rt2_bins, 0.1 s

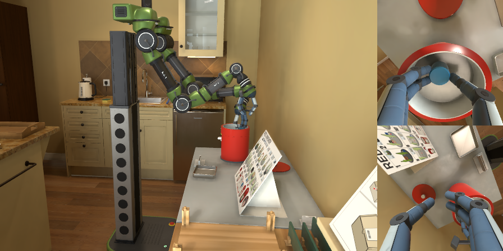R 623 -178 333, 1 0 -100, -89 45 -1, 20, tips 0 -19 146, 12 18 147, -12 18 147. L 599 -2 202, 0 0 -100, -60 -80 0, 32, tips 0 25 145, 12 -25 146, -12 -23 146. Base. Camera 485 -1899 656, -10 97 -23, 99 11 1

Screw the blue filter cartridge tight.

0 128 128 128 128 128 128 216 128 128 128 128 128 128 128 128 128 128 128 129 128 128 128 218 128 135 130 128 123 130 128 123 130 128 128 128
